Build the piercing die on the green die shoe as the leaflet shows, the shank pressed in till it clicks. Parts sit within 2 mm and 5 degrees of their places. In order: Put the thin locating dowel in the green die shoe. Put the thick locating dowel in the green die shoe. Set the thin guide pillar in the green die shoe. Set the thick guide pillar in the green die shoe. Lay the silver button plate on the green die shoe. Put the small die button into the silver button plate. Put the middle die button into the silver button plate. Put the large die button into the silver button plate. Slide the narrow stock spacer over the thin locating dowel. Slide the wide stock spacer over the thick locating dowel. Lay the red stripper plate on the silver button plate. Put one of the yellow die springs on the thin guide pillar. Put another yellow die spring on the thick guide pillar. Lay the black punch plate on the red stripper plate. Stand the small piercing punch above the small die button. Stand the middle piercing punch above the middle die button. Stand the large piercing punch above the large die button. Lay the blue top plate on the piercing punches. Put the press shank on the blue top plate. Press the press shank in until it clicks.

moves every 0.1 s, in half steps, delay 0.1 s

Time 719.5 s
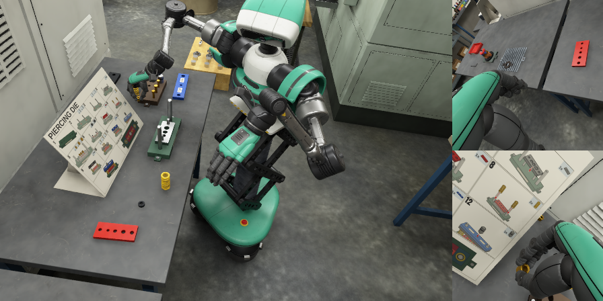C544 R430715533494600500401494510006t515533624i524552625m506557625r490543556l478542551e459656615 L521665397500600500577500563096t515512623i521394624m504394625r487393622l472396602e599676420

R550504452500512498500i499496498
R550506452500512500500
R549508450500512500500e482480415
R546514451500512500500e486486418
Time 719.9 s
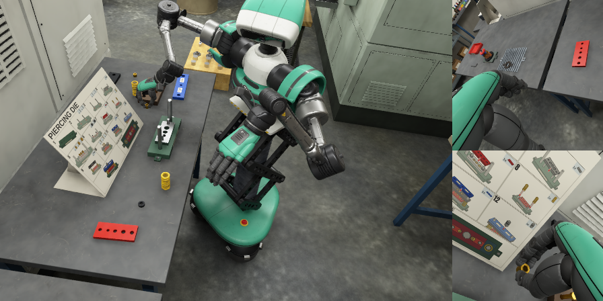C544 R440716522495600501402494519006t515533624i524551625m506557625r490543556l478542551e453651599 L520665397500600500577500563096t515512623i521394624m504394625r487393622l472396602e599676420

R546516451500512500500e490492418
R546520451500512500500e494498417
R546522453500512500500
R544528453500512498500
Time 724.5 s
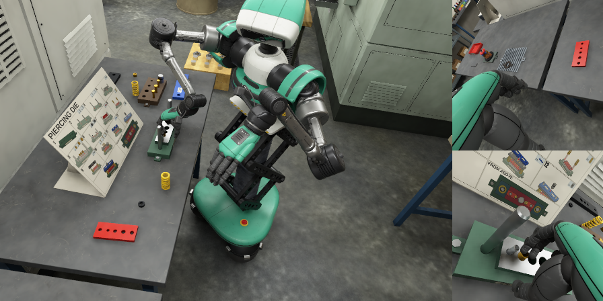C544 R466730498499600500407499537040t515519624i524574625m507574624r490540566l478539559e453652557 L521665397500600500577500563096t515512623i521394624m504394625r487393622l472396602e599676420

R503528504m499500501
Rm499500502
R503524504
hold
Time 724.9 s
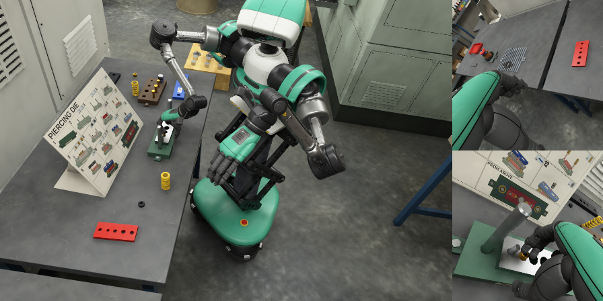C544 R466732498497600500407497537040t515519624i524574625m506574624r490540566l478539559e453653556 L521665397500600500577500563096t515512623i521394624m504394625r487393622l472396602e599676420

Ri500500501m500501502
hold
Rm500502502
R501522504i500501501m500502502
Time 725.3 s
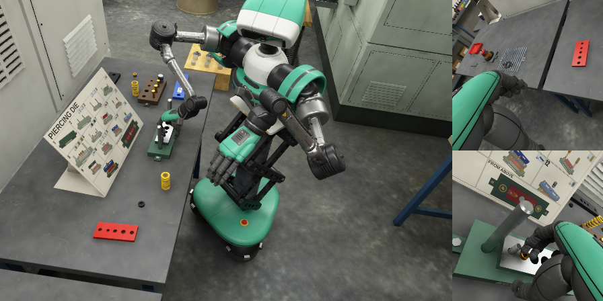C544 R466732498497600500407497537040t515519624i524574625m506573625r490540566l478539559e453653556 L521665397500600500577500563096t515512623i521394624m504394625r487393622l472396602e599676420

R501528504
R501530504m500503502
R501530504
R501530504
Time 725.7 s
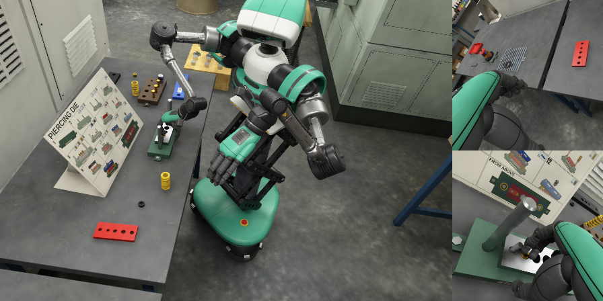C544 R466734498497600500407497537039t515519624i524574625m506573625r490540566l478539559e453654556 L521665397500600500577500563096t515512623i521394624m504394625r487393622l472396602e599676420

Rm500504502
hold
hold
R501506504i500503500m500505502
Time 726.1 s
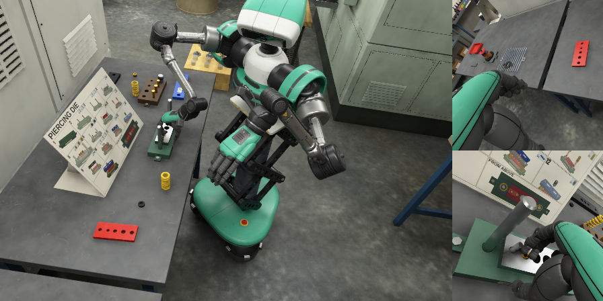C544 R466734498496600500407496537039t515519624i524574625m506573625r490540566l478539559e453654556 L521665397500600500577500563096t515512623i521394624m504394625r487393622l472396602e599676420

R499480506
R488444517i500502500m500505502
R476418531i500499500m500500499e497440558 Le500500500
R459430555m500497499e501436577
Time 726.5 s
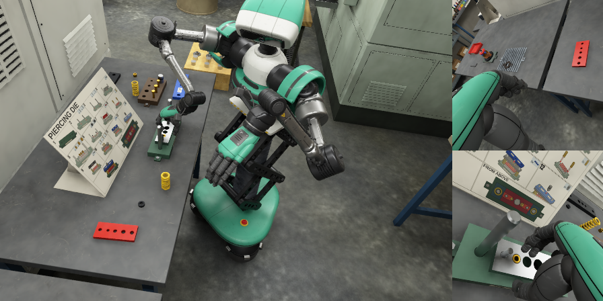C544 R465726500499600500407499537043t515519624i524576626m506578627r490540566l478539559e453651559 L520665396500600500577500563096t515512623i521394624m504394625r487393622l472396602e599676420

R445458574
R435482583m500498499
R431496584
R431502584502500502500
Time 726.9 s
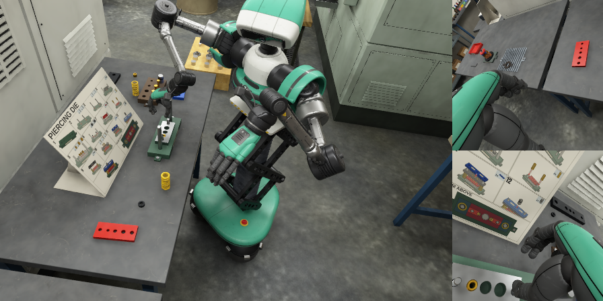C544 R451718518500600500407500537041t515519624i524575626m506575625r490540566l478539559e452644587 L520665397500600500577500563096t515512623i521394624m504394625r487393622l472396602e599676420

R433504584
R435504587
R437502587
R441502587
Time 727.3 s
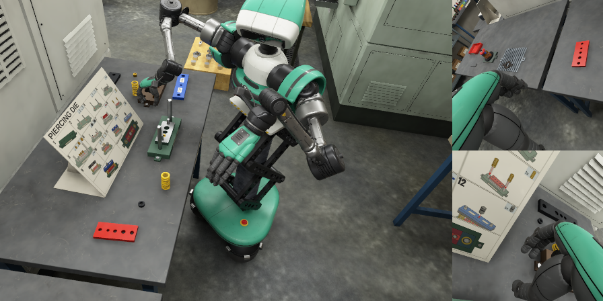C544 R439719535499600500407499537041t515519624i524575626m506575625r490540566l478539559e456649605 L521665397500600500577500563096t515512623i521394624m504394625r487393622l472396602e599676420

R442504592e550566601
R446504594e563568594
R450504597502500502500e570564583
R454502597501500504500e574556574
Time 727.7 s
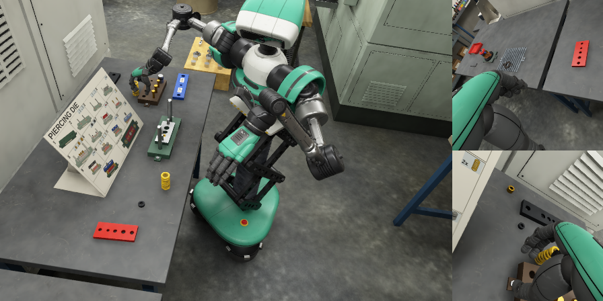C544 R427719555499600500407499537041t515519624i524575626m506575625r490540566l478539559e467663627 L520665397500600500577500563096t515512623i521394624m504394625r487393622l472396602e599676420

R458504600
R461504602
R463504602
R467504603500500502500
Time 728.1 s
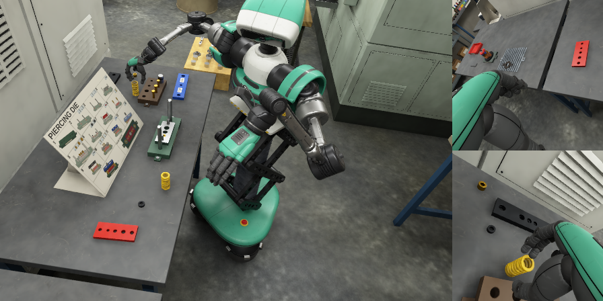C544 R418720577498600501407497537041t515519624i524575626m506575625r490540566l478539559e484674640 L521665397500600500577500563096t515512623i521394624m504394625r487393622l472396602e599676420

R471502603e573536527
R473502604e566532520
R473504604502500502500e557522515
R473508604502500502500e551516512
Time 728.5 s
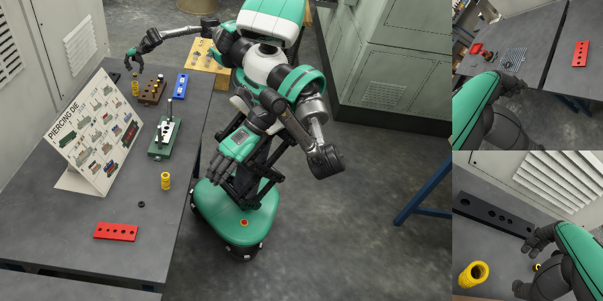C544 R412721600497600501407497537041t515519624i524575626m506575625r490540566l478539559e499681646 L521665397500600500577500563096t515512623i521394624m504394625r487393622l472396602e599676420

R474516600e545514510
R478536584500502502500e530512504
R485556561e522508503
R492554531e512504501
